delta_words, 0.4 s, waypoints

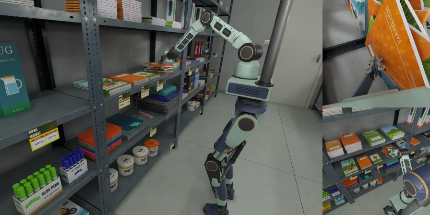R -2 239 1705, -41 42 81, 18 91 -38, 0. Base. Camera 1263, 2 38 93, 100 -5 0

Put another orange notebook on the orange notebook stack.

R right 33 down 6 near 32 tipaway 0 open 1 B500500500
